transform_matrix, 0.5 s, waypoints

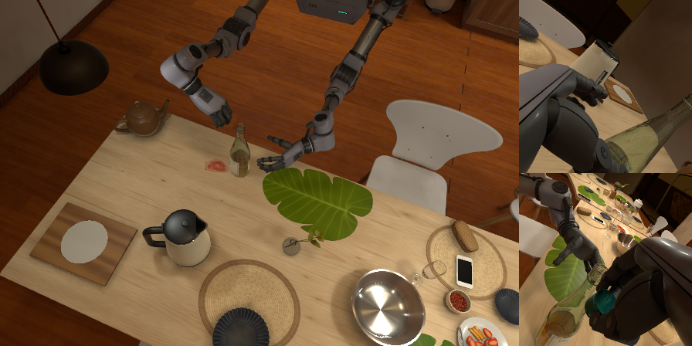R 672 -247 307, -6 21 -98, 28 94 19, 24, tips 15 29 124, 22 68 125, 5 69 125, -12 62 122, -31 63 110. L 676 -79 189, -4 -97 -23, -100 4 0, 96, tips 15 12 123, 26 -105 124, 5 -106 125, -16 -106 122, -40 -102 103. Base. Camera 1381 38 1250, -49 -9 -87, -28 96 6
right matrix: -0.957 0.284 -0.059 0.672 0.266 0.940 0.213 -0.247 0.116 0.188 -0.975 0.307; gripper: 0.024; thumb: 0.015 0.029 0.124; index: 0.022 0.068 0.125; middle: 0.005 0.069 0.125; ring: -0.012 0.062 0.122; little: -0.031 0.063 0.110
left matrix: -0.005 -0.999 -0.037 0.676 -0.225 0.037 -0.974 -0.079 0.974 0.004 -0.225 0.189; gripper: 0.096; thumb: 0.015 0.012 0.123; index: 0.026 -0.105 0.124; middle: 0.005 -0.106 0.125; ring: -0.016 -0.106 0.122; little: -0.040 -0.102 0.103
base: 0.000 0.000 0.000

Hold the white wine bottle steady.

right matrix: -1.000 -0.004 0.004 0.678 -0.004 1.000 0.004 -0.179 -0.004 0.004 -1.000 0.329; gripper: 0.010; thumb: 0.020 0.061 0.110; index: 0.020 0.047 0.118; middle: 0.005 0.056 0.121
left matrix: -0.003 -1.000 -0.029 0.681 -0.103 0.029 -0.994 -0.114 0.995 0.000 -0.103 0.186
